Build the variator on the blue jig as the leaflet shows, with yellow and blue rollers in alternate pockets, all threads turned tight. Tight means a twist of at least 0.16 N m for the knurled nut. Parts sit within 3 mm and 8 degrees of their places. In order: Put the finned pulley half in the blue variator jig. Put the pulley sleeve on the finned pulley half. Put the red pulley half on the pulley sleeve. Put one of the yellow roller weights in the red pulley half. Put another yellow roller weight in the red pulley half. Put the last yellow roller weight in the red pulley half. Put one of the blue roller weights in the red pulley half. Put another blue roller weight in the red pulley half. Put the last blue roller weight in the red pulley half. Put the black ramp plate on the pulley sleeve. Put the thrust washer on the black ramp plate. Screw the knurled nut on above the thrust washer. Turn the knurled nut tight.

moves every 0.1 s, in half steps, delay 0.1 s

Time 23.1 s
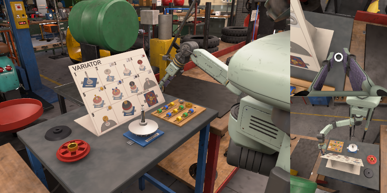C524 R525603526451582531553499585023e609594447

R573456426497506500500
R554466413497506500500
R525470401497506500500
R495470393499506498500
R473470390499504498500
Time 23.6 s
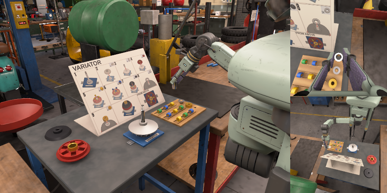C524 R535593502454582534559499581023e625592437

R459472395497504500500
R450472400497504500500e495476504
R446474401498504501500e487474509
R442472400500504500500e479462513
R444474403499504498500
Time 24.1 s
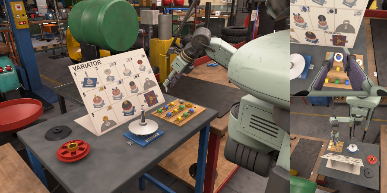C524 R522586476455582536562499578023e624585438

R443472404498506501500
R443474401498506501500
R442474400
R443476401498504501500
R443476401498504501500
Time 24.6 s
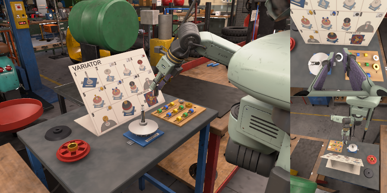C524 R507579450457582538566500575023e613568441

R449486411500504500500
R456500425500504500500
R470506447
R486504475498502501500
Re495504504
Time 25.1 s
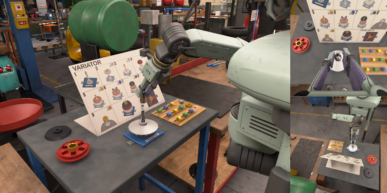C524 R497578434459582540569500573023e602556442

hold
hold
R498512501
R498524501
R498532501
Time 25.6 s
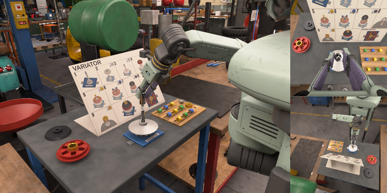C524 R497581434458582540569500573023e602558443

R500534500
R502538499
R500540500
R500550500
R500556500
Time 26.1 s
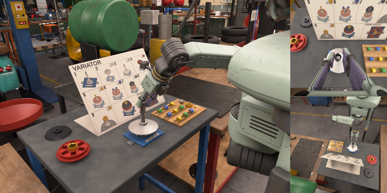C524 R497592434458582540569500572023e604562444

R500548500
R500534500
R500516500
R500506500
hold
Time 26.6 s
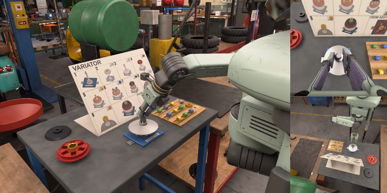C524 R497599434458582540569500572023e604565445

hold
R500502500499500498529
hold
hold
hold
hold
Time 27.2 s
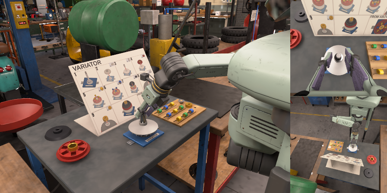C524 R497599434459582539569500572046e604565445

R500500500
hold
hold
R502484499500498500500
R505456496
R501428489497496503500
